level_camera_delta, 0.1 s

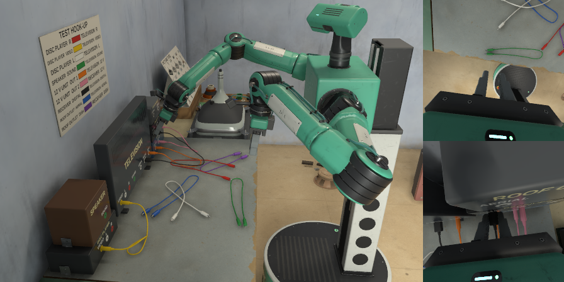R -250 692 1509, -49 87 5, 11 0 99, 19. L 115 536 1023, -14 99 2, 12 0 99, 22. Base. Camera 809, -1 44 90, 100 2 0

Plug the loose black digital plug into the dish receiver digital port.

R502501500500500500511 L500500500 B500500500
